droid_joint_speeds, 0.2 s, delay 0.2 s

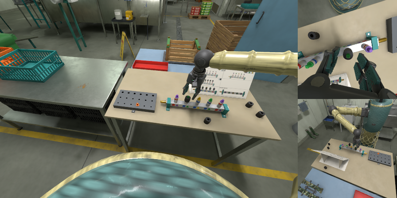R joints 113 47 65 116 101 76 97, 662 -171 119, 0 1 -100, 54 84 1, 53. Torso joints 642. Base. Camera 129 12 619, 66 10 -74, 15 -99 0

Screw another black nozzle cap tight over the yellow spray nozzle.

[-0.06, 0.30, 0.13, 0.19, -0.09, 0.16, -1.92, 0.53, 0.001, 0.000, 0.000, 0.00]
